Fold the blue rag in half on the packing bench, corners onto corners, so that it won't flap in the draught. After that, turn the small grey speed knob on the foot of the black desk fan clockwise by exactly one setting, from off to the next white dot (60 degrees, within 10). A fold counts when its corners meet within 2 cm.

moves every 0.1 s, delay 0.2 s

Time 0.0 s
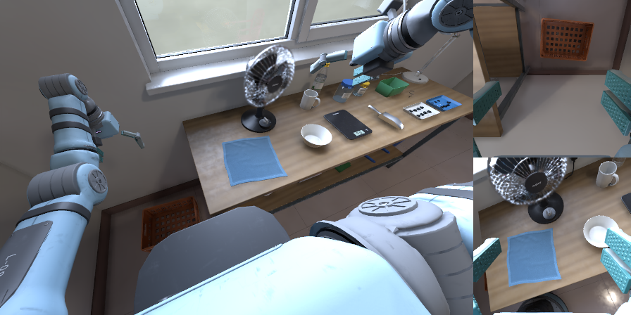C553 R565552356484574565598518504120e613529276 L401608334500600500407500464120e422569281

hold
R499500500
R493502499499498503500
R484504498497496508500
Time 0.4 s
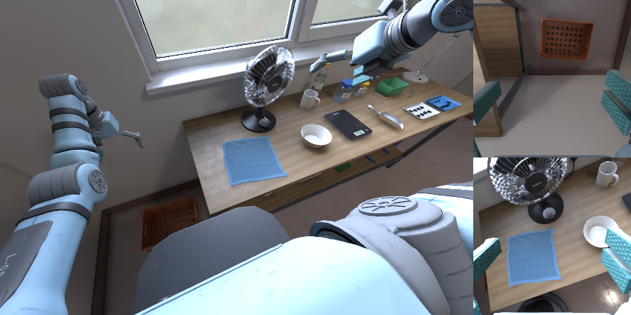C553 R565552356484574565598518504120e613529276 L401608334500600500407500464120e422569281

R473506496496493514500
R462506494494491521500
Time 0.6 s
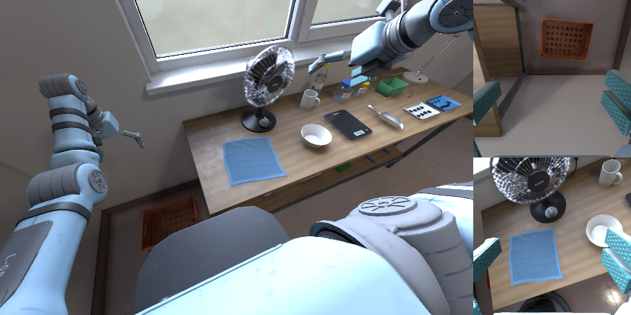C553 R562553355478574563597524506120e613530277 L401608334500600500407500464120e422569281

R452503492492489527500
R446496489491487533500
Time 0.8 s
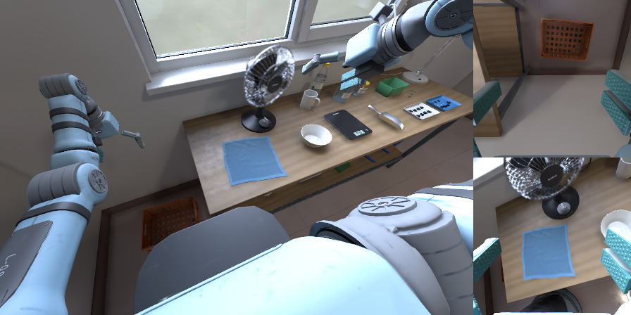C553 R554554354464573559592537511120e613534279 L401608334500600500407500464120e422569281

R443486487490487539500e499537519
R442474486487487545500e496537518
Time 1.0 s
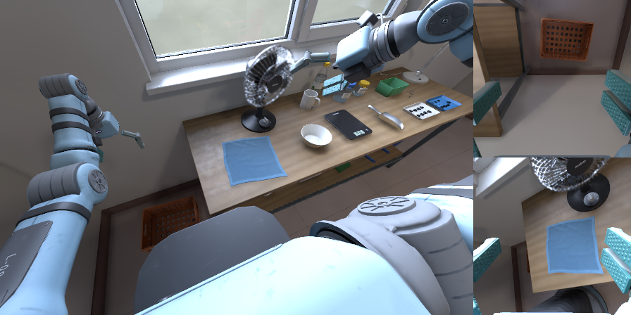C553 R543554352444566550580558515120e613539282 L401608334500600500407500464120e422569281

R447462487484488551500e493539520
R459449493481490555500e489547520
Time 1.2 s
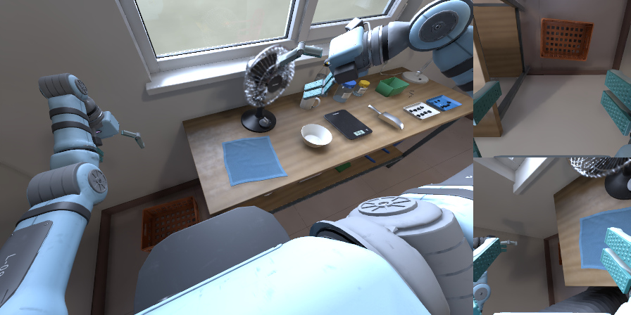C553 R531549349421548539557581515120e613546285 L401608334500600500407500464120e422569281

R475442502477493559500e485551519
R494441515472496561500
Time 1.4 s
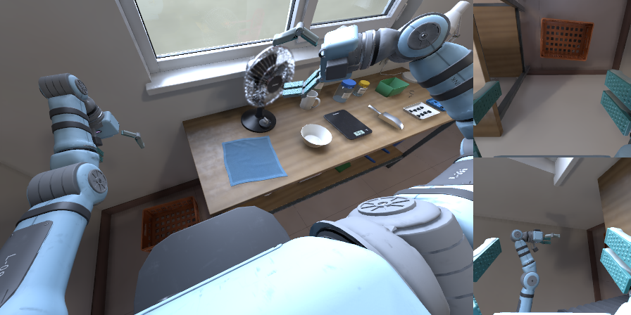C553 R522539347406519528521598505120e611555289 L401608334500600500407500464120e422569281

R512449532465498563500
R526468547459499561500
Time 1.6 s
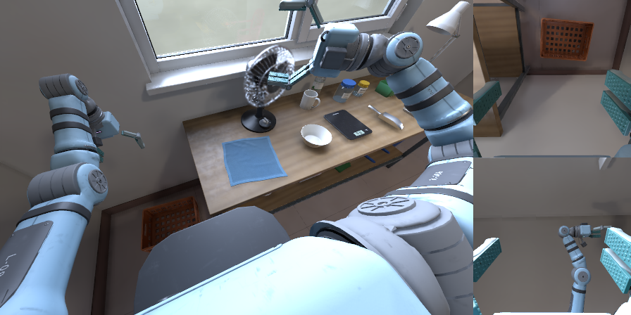C553 R520527349405482525478597486120e607565293 L401608334500600500407500464120e422569281

R532492557452497558500
R528514557448492551500
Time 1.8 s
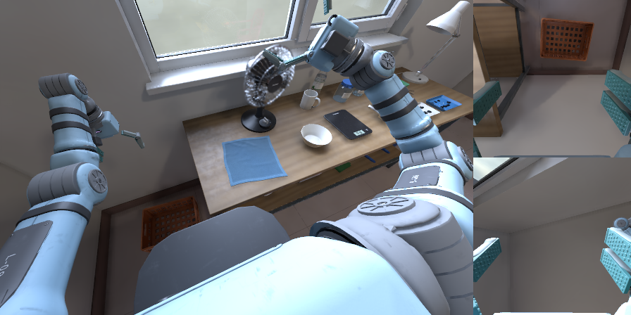C553 R525519358419451533441571461120e601576296 L401608334500600500407500464120e422569281

R516528546448486542500
R502536533447480537500
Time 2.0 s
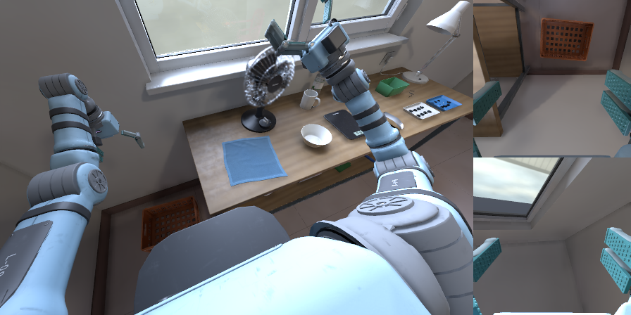C553 R531521370438439549426526438120e595585297 L401608334500600500407500464120e422569281

R489541521448476533500
R478551513448474527500
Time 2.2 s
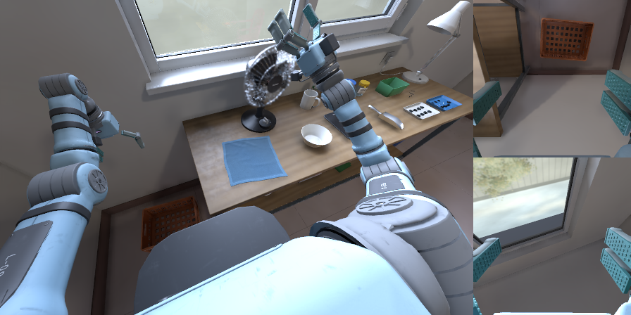C553 R533528377446444563435479427120e592590296 L401608334500600500407500464120e422569281

R465580510448477513500
R458612507458485488500
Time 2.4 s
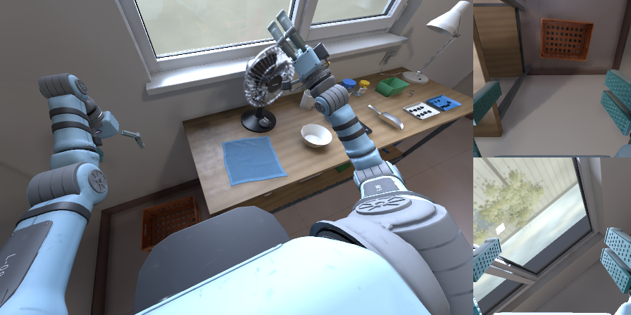C553 R529538380444457571458441431120e590593296 L401608334500600500407500464120e422569281

R460625498475489466500
R465619487489485455500
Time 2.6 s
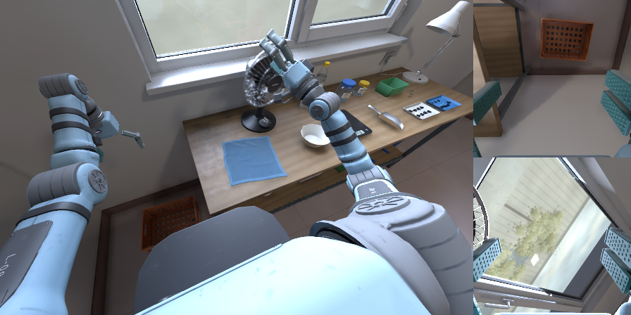C553 R520560383435482574462423448120e585599295 L401608334500600500407500464120e422569281

R470607475497478452500
R476591465501472454500
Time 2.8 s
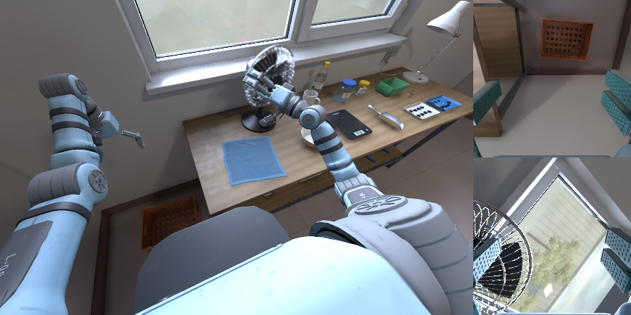C553 R512586381427510568444434450120e579605292 L401608334500600500407500464120e422569281

R483579458503466457500
R489567454503462462500
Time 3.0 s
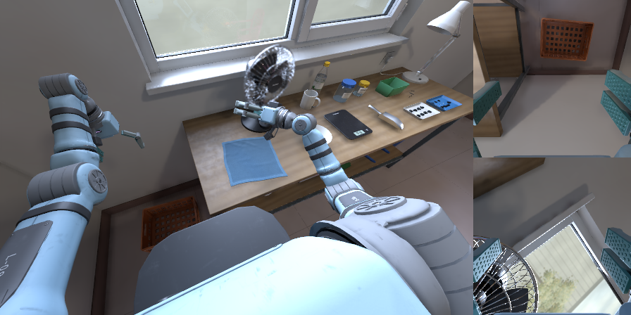C553 R507605374423533555436455438120e574608291 L401608334500600500407500464120e422569281

R493557451502460468500
R498546451501460474500
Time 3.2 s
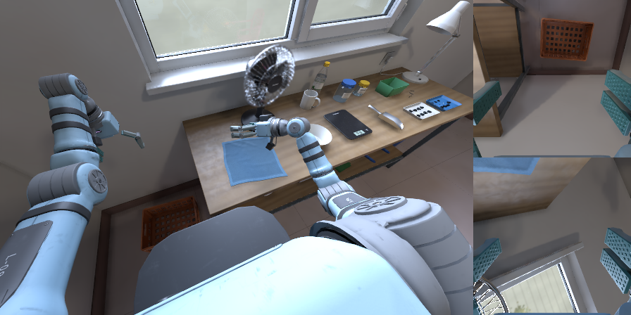C553 R504620365423553536445474421120e569610292 L401608334500600500407500464120e422569281

R501535453500462480500
R503527456500464485500
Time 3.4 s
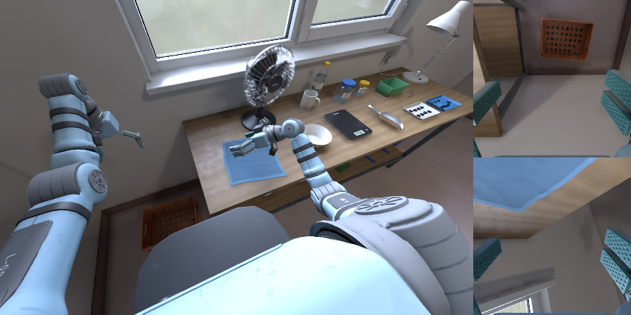C553 R503630355427567516465484408120e565611292 L401608334500600500407500464120e422569281

R505519460499467490500
R506513466498471493500
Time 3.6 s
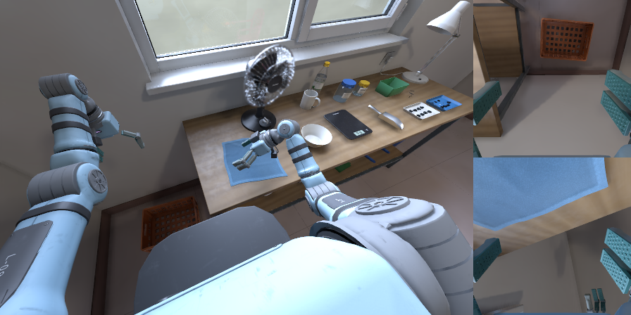C553 R503636345433574499488488402120e562612292 L401608334500600500407500464120e422569281

R505509473497477495500
R504506480498482496500
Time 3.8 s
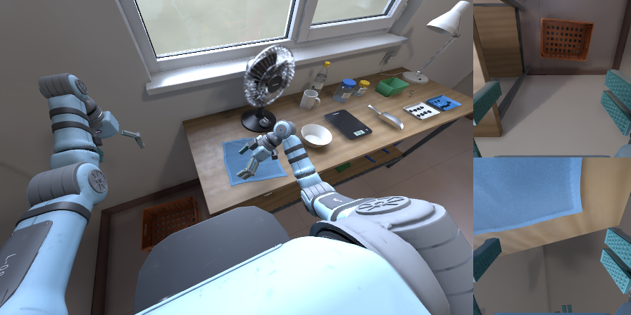C553 R504639338438577485508487401120e559612292 L401608334500600500407500464120e422569281

R503503487498488497500
R502501493499493499500
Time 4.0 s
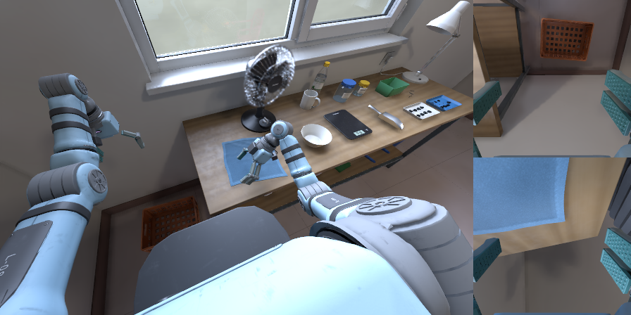C553 R505640333443579476521486403120e557612293 L401608334500600500407500464120e422569281

R501500497
hold
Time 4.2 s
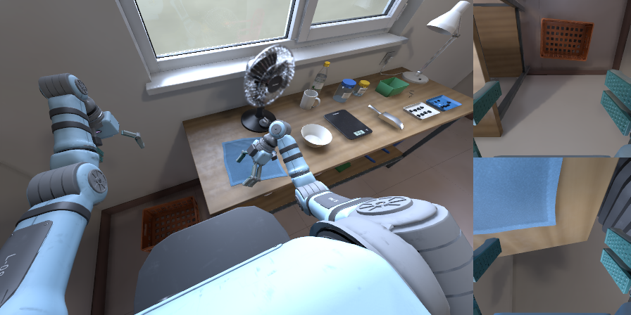C553 R505640332445579472526485405120e556612293 L401608334500600500407500464120e422569281

hold
hold
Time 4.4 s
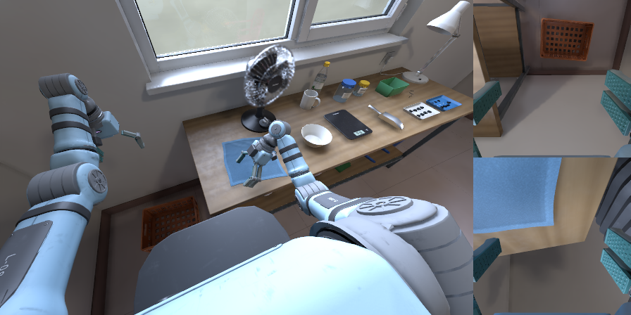C553 R505640332445579472527485405120e556612293 L401608334500600500407500464120e422569281

R491508499498495503460
R483515497496491507460
R481517496496490509460
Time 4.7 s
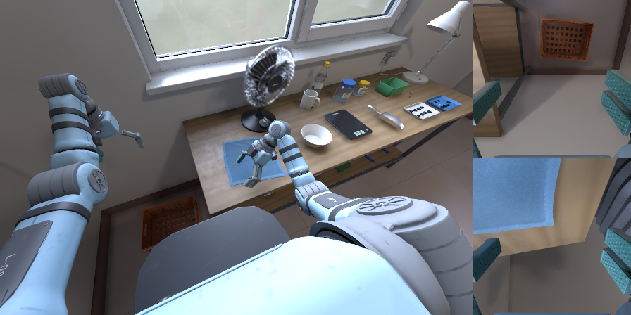C553 R505641332445578471528485405120e554612294 L401608334500600500407500464120e422569281

R484516497497491508460
R489513498499495504460
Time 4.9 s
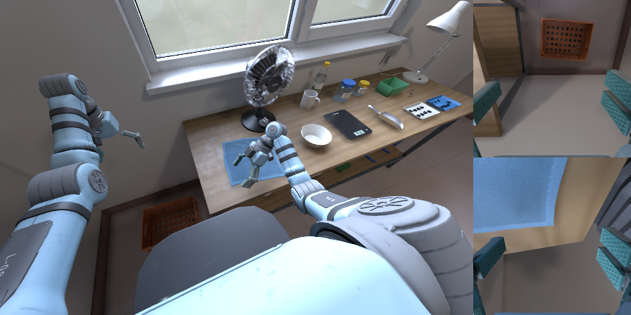C553 R501645331443574464536483408095e550612295 L401608334500600500407500464120e422569281

R495510499500499501471
R499510499
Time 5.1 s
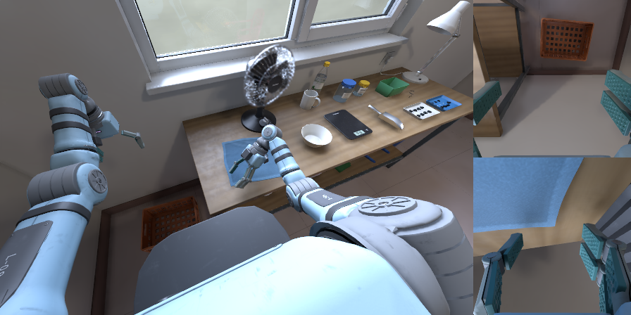C553 R498648330441569459543483411059e548611296 L401608334500600500407500464120e422569281

R499510498
R499506499
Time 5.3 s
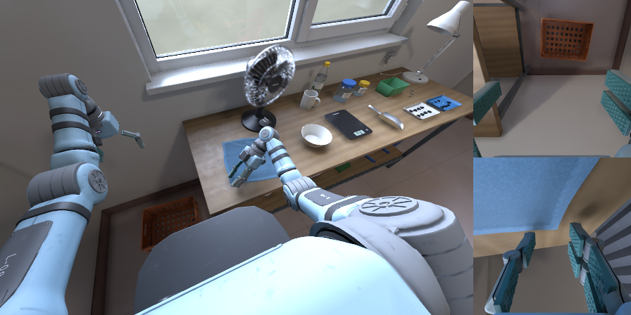C553 R497650330441569458543483411036e547611296 L401608334500600500407500464120e422569281

hold
R500503499500500499500
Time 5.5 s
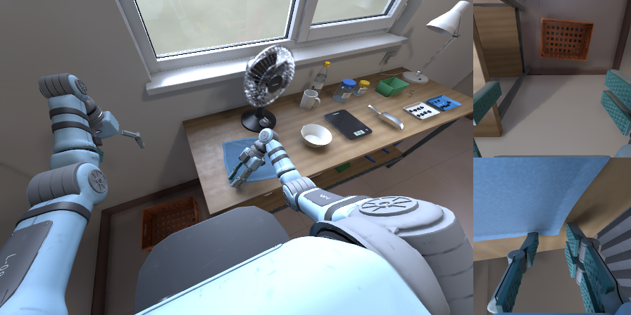C553 R497651330441569459543484411036e547611296 L401608335500600500407500464120e421569281

hold
R500503499500500499464
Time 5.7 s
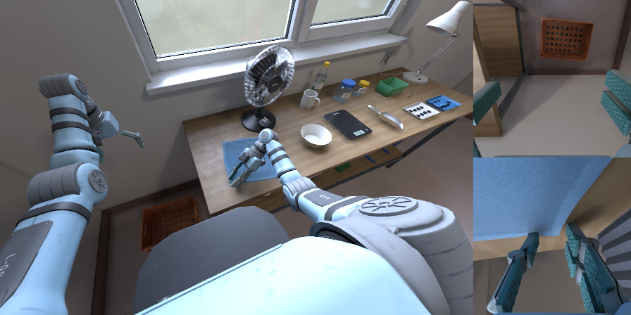C553 R497651330441570459543484411036e547612296 L401608335500600500407500464120e422569282

hold
hold
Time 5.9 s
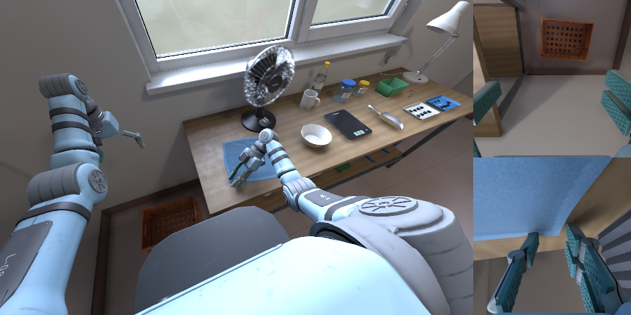C553 R497651330441570459543485411035e547612296 L401608335500600500407500464120e422569282

hold
hold
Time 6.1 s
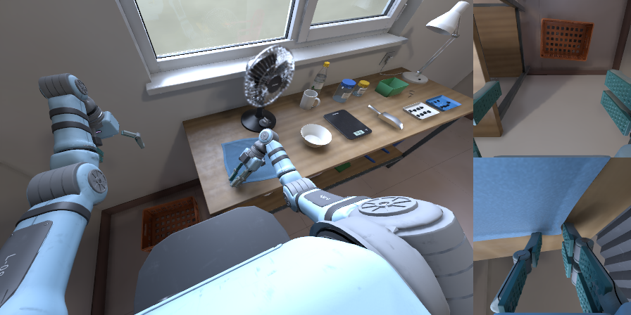C553 R497651330441570459543484411010e547612296 L401607335500600500407500464120e421569282

hold
hold
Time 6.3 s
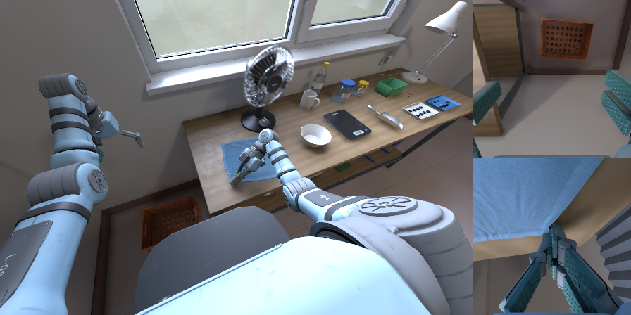C553 R497651330441570459543483411000e547612297 L401607335500600500407500464120e421569282

hold
hold
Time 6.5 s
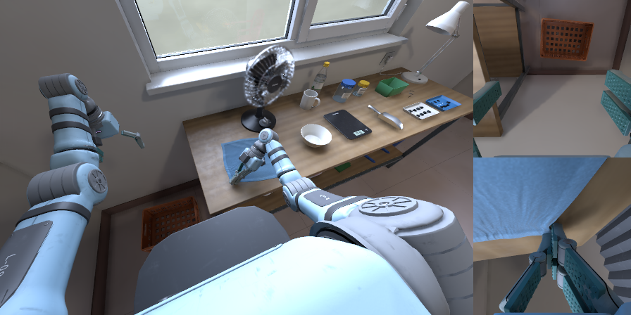C553 R497651330441570459543483411000e547612296 L401608335500600500407500464120e422569282

R499495502500501499536
R499487502501503498500
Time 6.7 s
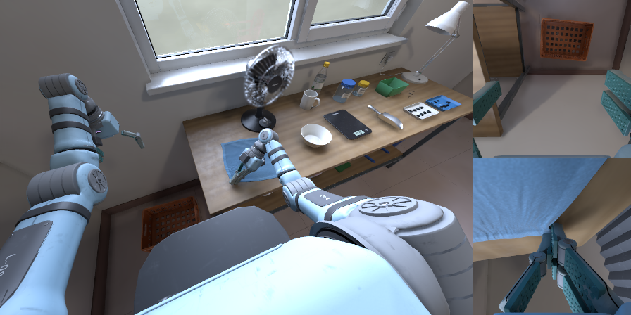C553 R497651330441570459543484411000e547612296 L401608335500600500407500464120e421569282

R499486502502506495500
R500490500502509492500
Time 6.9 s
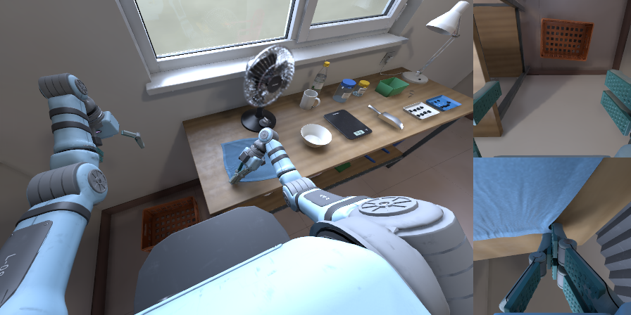C553 R497649330442571460541483410009e547612295 L401608334500600500407500464120e422569281

R501492500501511490500
R501494500501512490500
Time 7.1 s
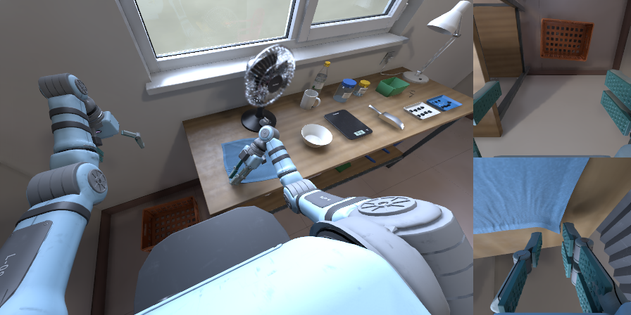C553 R497646330444575465534483408036e548613293 L401608334500600500407500464120e422569281

R501494501502511490500
R501495501501510491500
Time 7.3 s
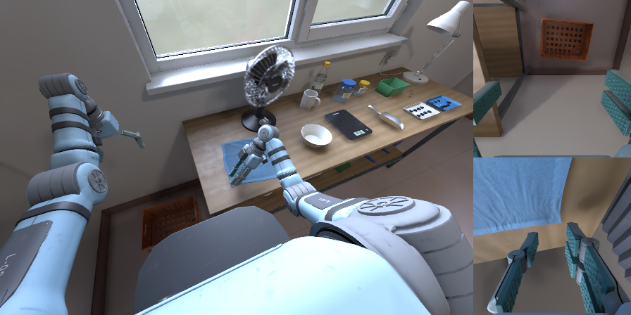C553 R497645331447580471524481405036e547614292 L401608335500600500407500464120e422569282

R500497501500507495500
R500499500500502498500
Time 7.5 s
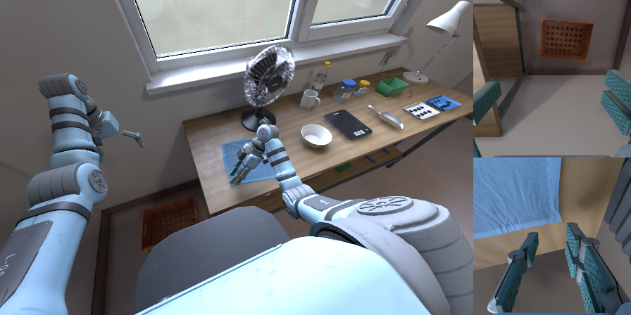C553 R497644331450584476515481403036e546615291 L401608334500600500407500464120e422569281

hold
hold
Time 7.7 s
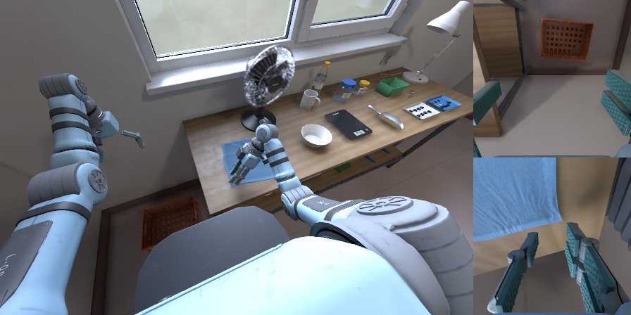C553 R497644331451584477512481403036e546615291 L401608334500600500407500464120e422569281

R500508496
R501515493
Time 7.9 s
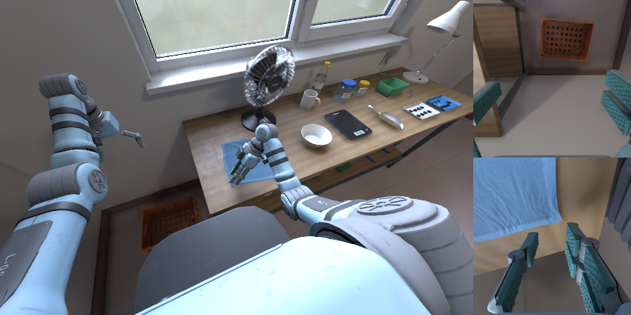C553 R497644331452584477513481403036e545615291 L401608334500600500407500464120e422569281

R501516493
R500513496
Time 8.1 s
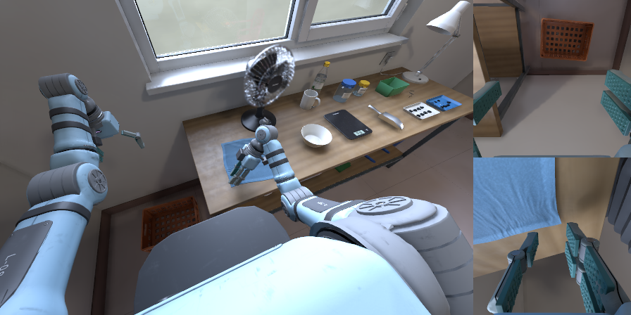C553 R497647329452584477513481403036e546616289 L401608334500600500407500464120e422569281

R499511498
R499510499
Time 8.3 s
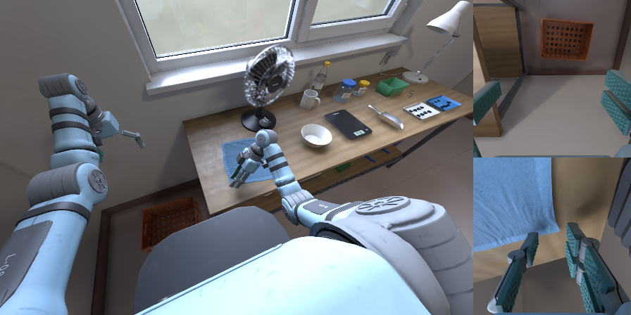C553 R497650329451584477513481403036e546617287 L401608334500600500407500464120e422569281

R500506499
hold
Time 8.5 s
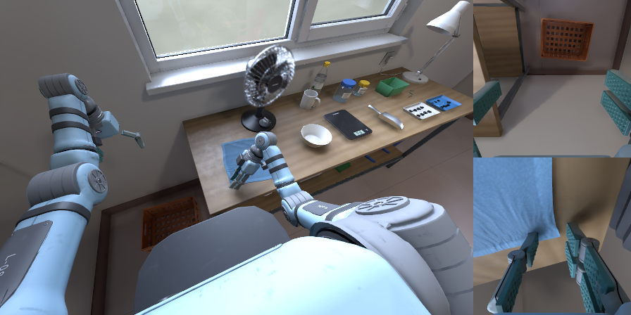C553 R497651329451584477513481403036e546617287 L401608334500600500407500464120e422569281

hold
R500505499
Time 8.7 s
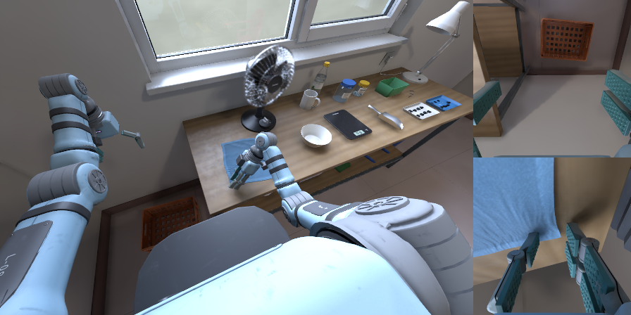C553 R497651329451584478513482402036e546617287 L401608335500600500407500464120e422569282

R500505499498500499464
R500504499
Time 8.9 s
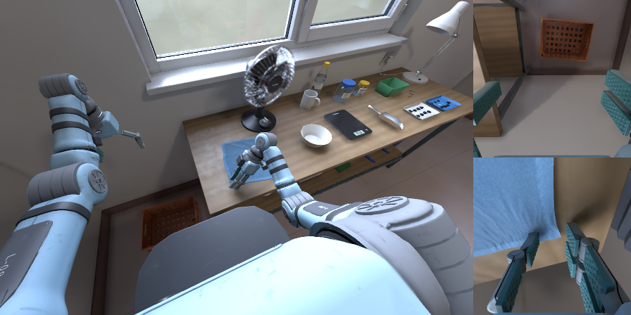C553 R497651329451584478513482402035e546617287 L401608335500600500407500464120e422569282

R500503498
hold
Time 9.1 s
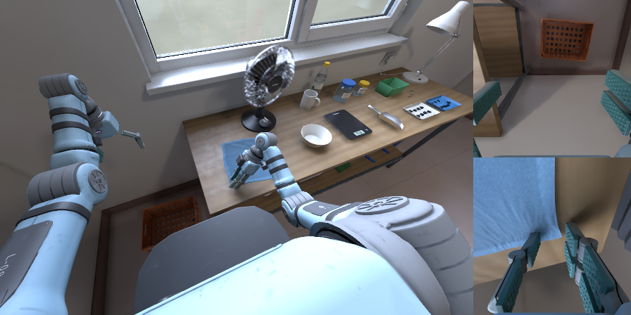C553 R497651329451584478513482403020e546617287 L401608334500600500407500464120e422569282

R499501501500500500500
hold
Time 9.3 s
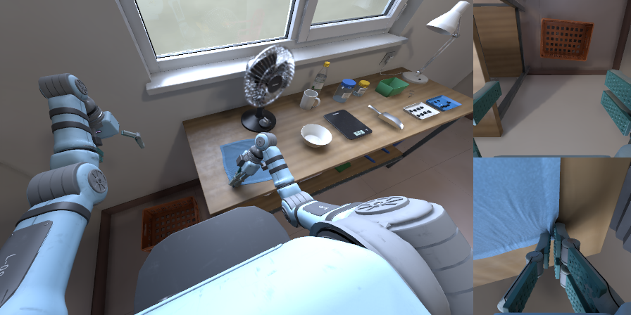C553 R497652328452584477513481403002e546617287 L401608335500600500407500464120e422569282

hold
R506489508503499502500
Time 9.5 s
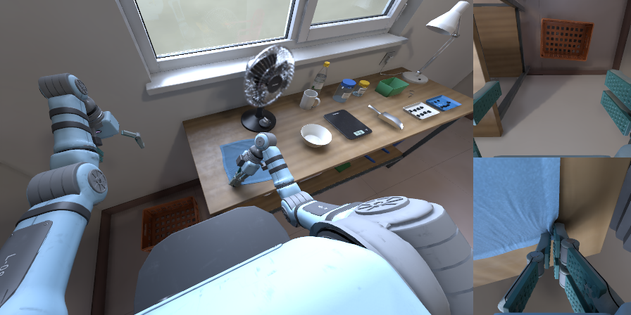C553 R497652328452584477513481403002e545617287 L401608335500600500407500464120e422569282

R512477516507498504500
R520474526508499504500
R525479534506500504500
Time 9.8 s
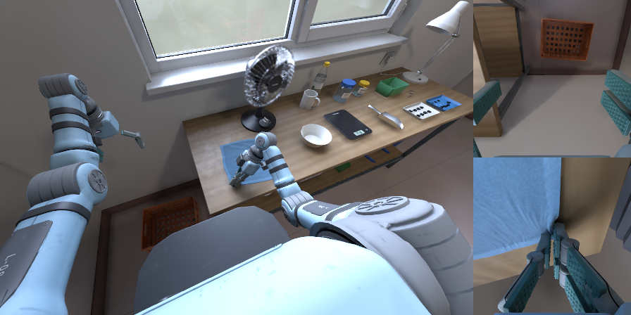C553 R499649330450584479514484402002e549616289 L401608334500600500407500464120e422569281

R529486540505502504500
R529494542505503503500
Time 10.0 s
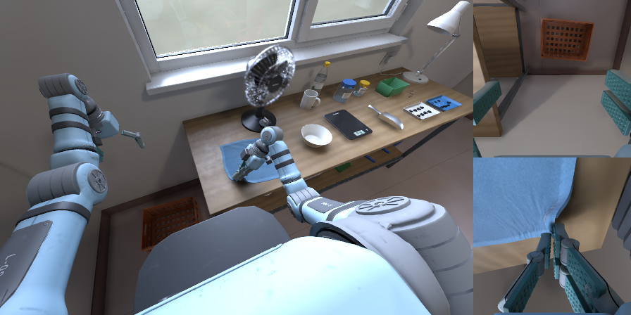C553 R503643336448584483515490402002e554613293 L401608334500600500407500464120e422569281

R529498543505504502500
R530498543505505502500
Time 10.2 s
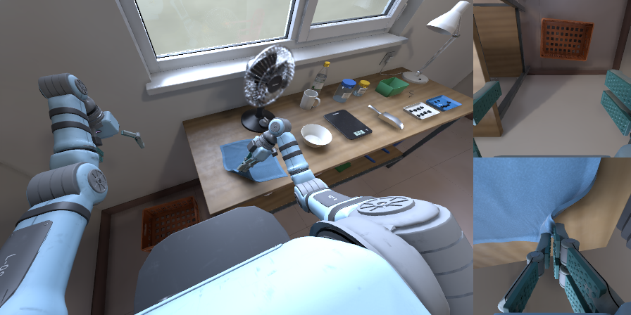C553 R509641345445583486514492401002e559608298 L401608334500600500407500464120e421569281

R533498540505505502500
R536499536504506501500
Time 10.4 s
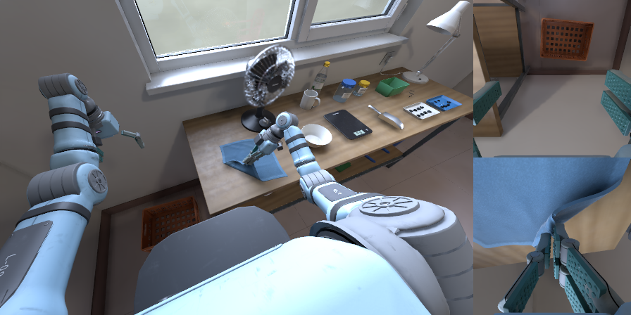C553 R516641353443582489512495401002e561603303 L401608334500600500407500464120e422569281

R541500529503509501500
R547501523502512500500
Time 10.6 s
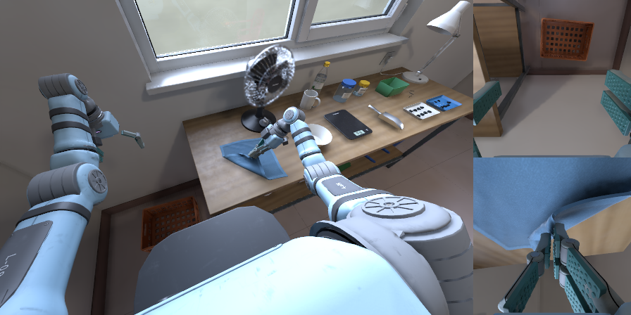C553 R523640361441581493509497400002e564599307 L401608334500600500407500464120e422569281

R550501518502514500500
R548500513501513501500
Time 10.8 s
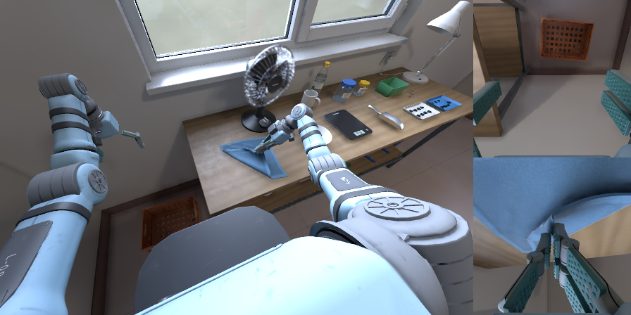C553 R532641367440580497502498400002e569595308 L401608334500600500407500464120e422569281

R541496504
R530491494500500500500
